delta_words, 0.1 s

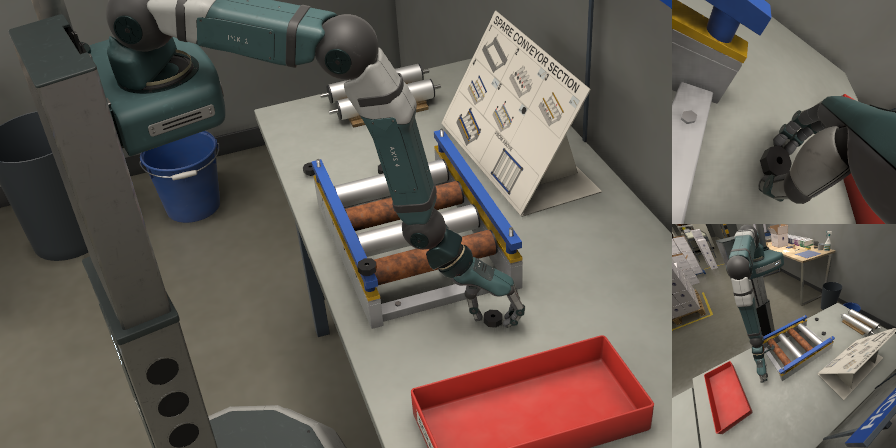R 146 1199 1256, 0 100 0, 96 0 -29, 38, tips 15 20 124, 24 73 125, 6 74 125. Base. Camera 1220, -7 60 79, 99 12 0

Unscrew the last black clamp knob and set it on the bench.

R right 0 tipaway 0 open 6t500497500i500503500m500503500 B500500500
